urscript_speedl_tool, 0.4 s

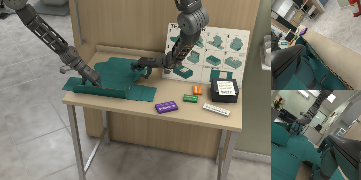R 1 959 1454, -49 86 13, -83 -51 21, 23, tips 15 21 105, 16 75 107, 6 43 74, -10 40 66. L -226 993 1373, 9 98 19, -91 0 42, 70, tips 18 12 122, 15 -102 125, 6 -44 74, -10 -40 66. Base. Camera 1807, -1 59 81, 100 1 0

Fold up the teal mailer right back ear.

speedl(in_tool([-0.003, 0.061, 0.015, -0.01, -0.04, 0.05]), a=5) # right
rq_move(192) # right
set_thumb([0.002, -0.005, 0.003]) # right
set_index([0.000, 0.000, 0.000]) # right
set_middle([0.000, 0.000, 0.000]) # right
set_ring([0.000, 0.000, 0.000]) # right
speedl(in_tool([0.000, 0.000, 0.000, 0.00, 0.00, 0.00]), a=5) # left
rq_move(110) # left
set_thumb([-0.003, 0.001, 0.000]) # left
set_index([0.000, 0.000, 0.000]) # left
set_middle([0.000, 0.000, 0.000]) # left
set_ring([0.000, 0.000, 0.000]) # left
set_base([0.000, 0.000, 0.000])
